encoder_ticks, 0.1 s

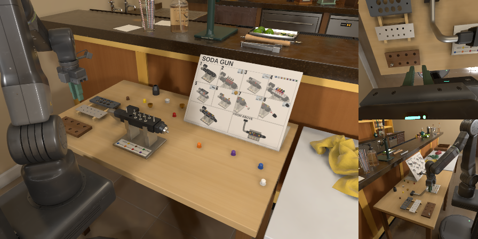R joints -46 21 107 0 53 47, 356 215 947, 0 -1 -100, -1 -100 1, 19. Torso joints 428. Base. Camera -220 -609 1416, 72 44 -54, 51 -86 -2
1520,2283,3263,2044,2651,2582,19,428,0,0,2048

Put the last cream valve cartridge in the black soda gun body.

1450,2312,3222,2050,2659,2648,19,428,0,0,2048
